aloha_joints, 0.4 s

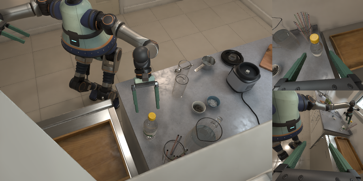R joints 90 40 -52 90 -44 92 -68, 381 -76 249, -28 77 -57, 77 54 35, 80. L joints 69 77 -29 80 -124 93 23, 471 637 186, 54 37 -76, 57 -82 0, 80. Torso joints 275. Camera 853 754 918, -50 -23 -83, -40 91 0
[1.212, 1.341, -0.499, 1.403, -2.157, 1.620, 0.405, 1.00, 1.574, 0.705, -0.912, 1.572, -0.775, 1.599, -1.195, 1.00, 0.275]

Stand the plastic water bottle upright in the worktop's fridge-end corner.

[1.109, 1.294, -0.535, 1.257, -2.175, 1.417, 0.366, 1.00, 1.573, 0.705, -0.912, 1.572, -0.775, 1.599, -1.195, 1.00, 0.275]
